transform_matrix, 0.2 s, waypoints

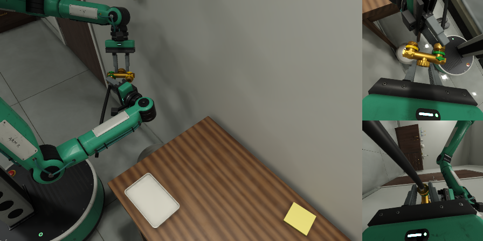R 474 -148 121, -12 99 -2, -6 2 100, 30. L 548 -112 123, -33 -39 -86, -79 62 3, 33. Camera 183 -947 891, 39 48 -78, 77 -63 0
right matrix: -0.991 -0.058 -0.123 0.474 -0.124 0.017 0.992 -0.148 -0.056 0.998 -0.024 0.121; gripper: 0.030
left matrix: -0.521 -0.786 -0.333 0.548 -0.685 0.618 -0.386 -0.112 0.509 0.028 -0.860 0.123; gripper: 0.033

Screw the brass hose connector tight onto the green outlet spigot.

right matrix: -0.989 0.095 -0.117 0.475 -0.126 -0.092 0.988 -0.147 0.083 0.991 0.103 0.122; gripper: 0.017
left matrix: -0.513 -0.790 -0.335 0.548 -0.686 0.612 -0.392 -0.113 0.515 0.028 -0.857 0.124; gripper: 0.017
